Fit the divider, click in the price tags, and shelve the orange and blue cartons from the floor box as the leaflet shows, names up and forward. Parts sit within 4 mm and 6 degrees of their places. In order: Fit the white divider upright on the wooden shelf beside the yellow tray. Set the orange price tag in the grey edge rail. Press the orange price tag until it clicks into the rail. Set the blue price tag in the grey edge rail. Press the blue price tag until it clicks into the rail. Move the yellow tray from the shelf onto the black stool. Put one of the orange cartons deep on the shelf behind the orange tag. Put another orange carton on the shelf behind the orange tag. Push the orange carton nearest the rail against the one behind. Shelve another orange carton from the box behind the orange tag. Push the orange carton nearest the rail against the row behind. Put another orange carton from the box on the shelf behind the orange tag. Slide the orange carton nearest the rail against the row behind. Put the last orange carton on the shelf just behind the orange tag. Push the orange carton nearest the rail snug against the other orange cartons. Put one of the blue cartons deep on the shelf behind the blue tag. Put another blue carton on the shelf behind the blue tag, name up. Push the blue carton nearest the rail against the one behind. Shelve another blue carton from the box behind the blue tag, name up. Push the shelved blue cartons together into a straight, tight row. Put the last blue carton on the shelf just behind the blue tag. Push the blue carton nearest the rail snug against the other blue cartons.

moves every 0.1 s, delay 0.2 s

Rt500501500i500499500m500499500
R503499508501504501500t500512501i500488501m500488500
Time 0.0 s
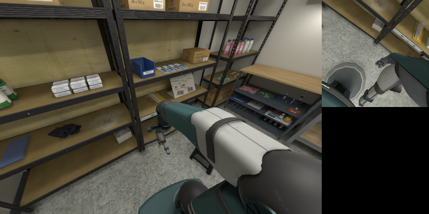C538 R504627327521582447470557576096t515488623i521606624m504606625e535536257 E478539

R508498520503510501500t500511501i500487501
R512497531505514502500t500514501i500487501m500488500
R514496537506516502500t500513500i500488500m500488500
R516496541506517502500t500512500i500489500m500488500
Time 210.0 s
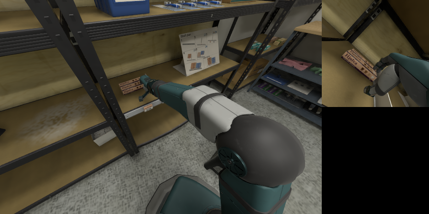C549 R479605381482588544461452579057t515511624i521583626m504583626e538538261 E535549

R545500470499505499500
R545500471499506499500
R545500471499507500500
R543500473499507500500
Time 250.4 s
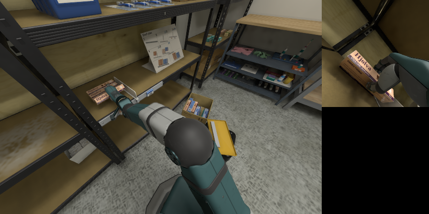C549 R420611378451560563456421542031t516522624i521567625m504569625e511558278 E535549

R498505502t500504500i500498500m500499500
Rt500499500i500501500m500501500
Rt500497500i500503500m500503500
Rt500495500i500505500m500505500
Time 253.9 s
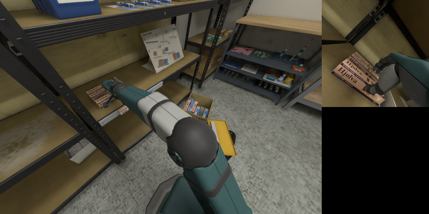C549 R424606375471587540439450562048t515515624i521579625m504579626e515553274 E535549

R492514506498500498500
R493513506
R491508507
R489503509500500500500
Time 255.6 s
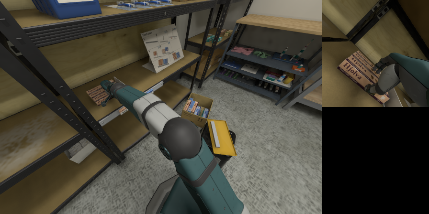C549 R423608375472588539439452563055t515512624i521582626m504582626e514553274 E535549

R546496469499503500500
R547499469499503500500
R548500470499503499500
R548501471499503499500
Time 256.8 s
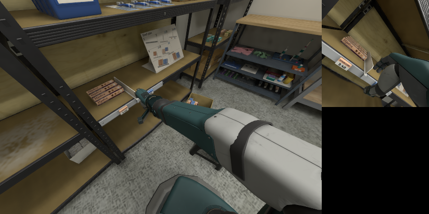C549 R474606363480588543452453574058t515510624i521583625m504583626e540535252 E535549

R491500557500503500500
R491500556501503500500
R491500554
R492499547501502500500
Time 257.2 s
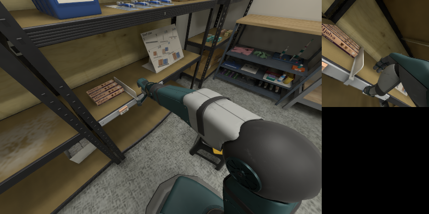C549 R471606384483589543455454577058t515510624i521583625m504583626e533543269 E535549

R493499537
R496499521501501501500
hold
hold
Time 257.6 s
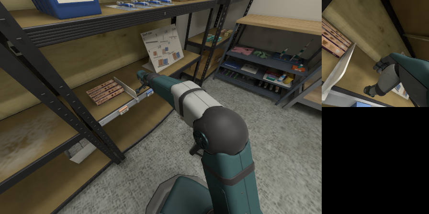C549 R468606402484588544457454578058t515510624i521583625m504583626e528552281 E535549

R500500500
R501500501
B500500497
B500500490
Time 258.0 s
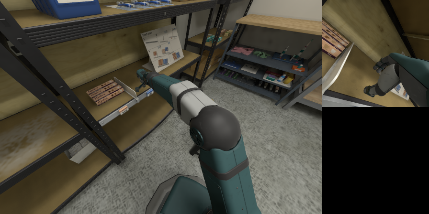C549 R468606403484588545458453577058t515510624i521583625m504583626e528552281 E535549

B500500480
R501500500 B500500472
B500500464
R501500500500500500500 B500500457
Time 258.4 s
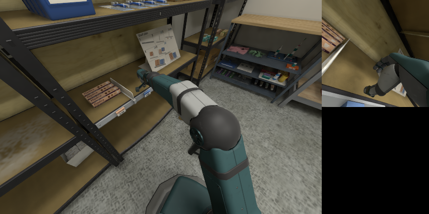C549 R468606403484588545458453577058t515510624i521583625m504583626e529552281 E535549

B500500451
B500500445
B500500438
R501499500 B500500433
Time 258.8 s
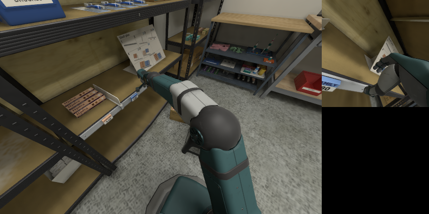C549 R468606403484588545458453577058t515510624i521583625m504583626e529552281 E535549

B500500428
B500500425
R501500500 B500500422
B500500419
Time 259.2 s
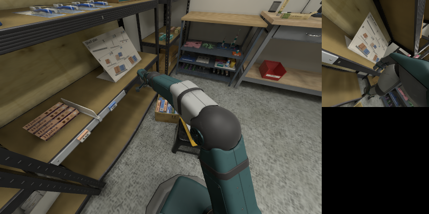C549 R469606403484588545458453577058t515510624i521583625m504583626e527552281 E535549

B500500417
B500500415
B500500416
B500500416
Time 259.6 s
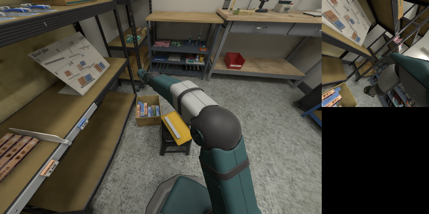C549 R469606403484588545458453577058t515510624i521583625m504583626e527552281 E535549

B500500418
B500500419
B500500423
B500500426
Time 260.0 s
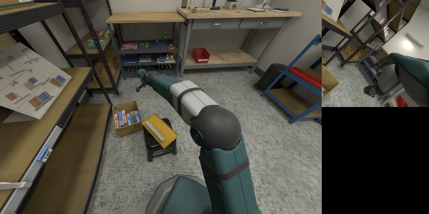C549 R469606403484588545458453577058t515510624i521583625m504583626e527552281 E535549

R500500500 B500500431
B500500436
B500500442
B500500447
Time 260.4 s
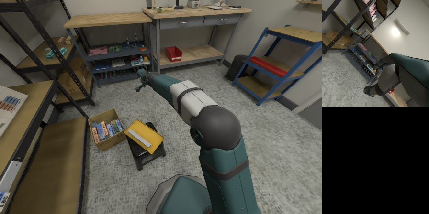C549 R468606403484588545458453577058t515510624i521583625m504583626e529552281 E535549

R500500500 B500500454
B500500461
B500500469
R500499500 B500500477
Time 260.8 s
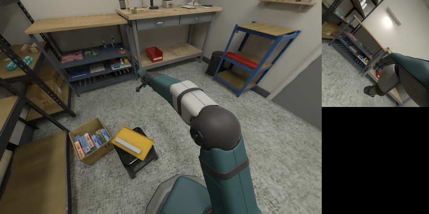C549 R468606403484588545458453577058t515510624i521583625m504583626e528552281 E535549

B500500485
R499500499 B500500492
R499500499 B503500500
B510500506
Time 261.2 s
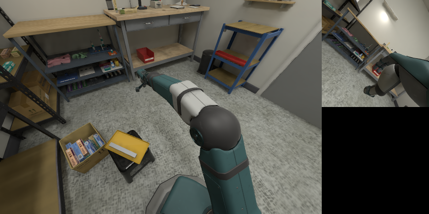C549 R468606403484588545458453577058t515510624i521583625m504583626e528552281 E535549

B519500512
B528501518
B536501524
R499500500 B543501527
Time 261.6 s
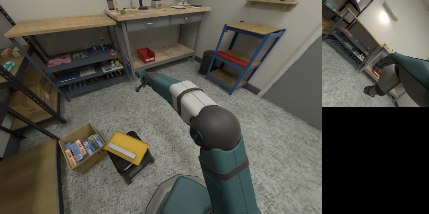C549 R468606403484588545458453577058t515510624i521583625m504583626e529552281 E535549

B550502530
B556502535
B561502537
B565502540
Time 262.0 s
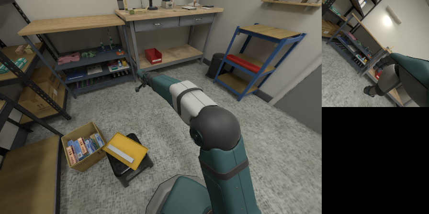C549 R468606403484588545458453577058t515510624i521583625m504583626e527552279 E535549

B569503543
B571503544
B571503544
B570503543
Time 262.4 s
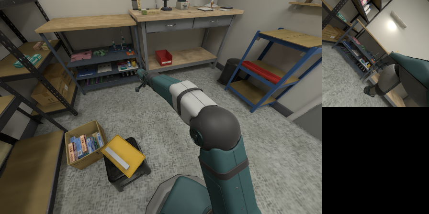C549 R468606403484588545458453577058t515510624i521583625m504583626e528552281 E535549

R499500499 B569503542
B566503540
R500500500500500500500 B562503538
B557502535
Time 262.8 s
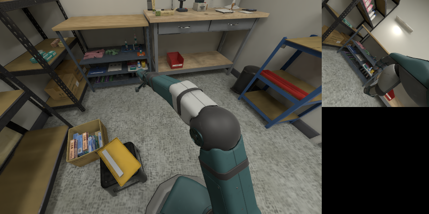C549 R467606402483588545458453577058t515510624i521583625m504583626e528552281 E535549

B551502530
B545502527
B537501523
B529501517
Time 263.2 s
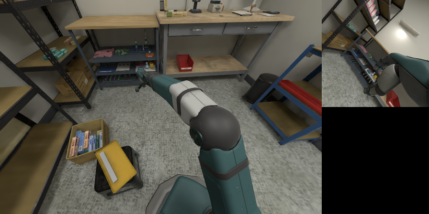C549 R468606403484588545458453577058t515510624i521583625m504583626e528552281 E535549

R501499500 B521501512
B512501507
hold
hold
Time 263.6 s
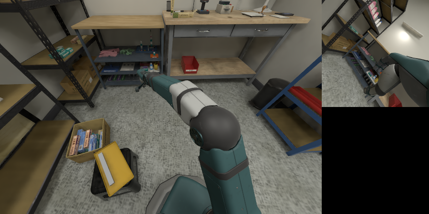C549 R468606403484588545458453577058t515510624i521583625m504583626e528552281 E535549

hold
hold
hold
hold
